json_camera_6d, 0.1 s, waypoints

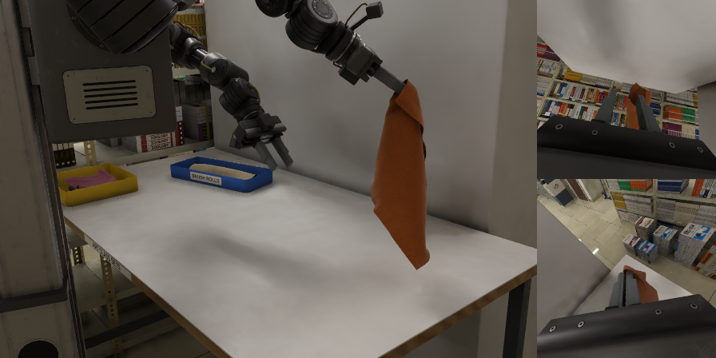R 248 -171 993, 82 53 20, -3 40 -92, 2. L 27 -37 1210, 48 78 -41, 80 -20 56, 35. Base. Camera 514, -4 -96 -29
{"right": {"position": [0.248, -0.171, 0.993], "rotation": [0.568, -0.749, -0.342, -0.028, 0.397, -0.917], "gripper": 0.002}, "left": {"position": [0.027, -0.037, 1.210], "rotation": [-0.356, 0.598, 0.718, 0.802, -0.199, 0.564], "gripper": 0.035}, "base": [0.000, 0.000, 0.000]}

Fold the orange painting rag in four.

{"right": {"position": [0.260, -0.175, 0.993], "rotation": [0.481, -0.837, -0.262, 0.079, 0.339, -0.937], "gripper": 0.000}, "left": {"position": [0.026, -0.037, 1.210], "rotation": [-0.356, 0.598, 0.718, 0.802, -0.199, 0.564], "gripper": 0.035}, "base": [0.000, 0.000, 0.000]}
